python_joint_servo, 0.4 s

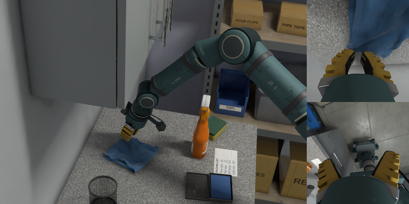R joints -43 37 -9 104 -14 52 44, 459 75 248, 0 0 -100, 0 -100 0, 87. L joints 50 43 -37 84 42 24 152, 234 786 52, 7 32 -94, -97 23 0, 16. Torso joints 185. Camera -905 384 1058, 78 22 -59, 31 -95 5
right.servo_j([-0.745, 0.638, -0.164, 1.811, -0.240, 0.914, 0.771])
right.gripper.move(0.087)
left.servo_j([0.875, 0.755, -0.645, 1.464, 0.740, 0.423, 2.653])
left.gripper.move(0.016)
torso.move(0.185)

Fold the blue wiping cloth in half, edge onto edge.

left.servo_j([0.869, 0.864, -0.740, 1.195, 0.606, 0.853, 2.773])
left.gripper.move(0.060)
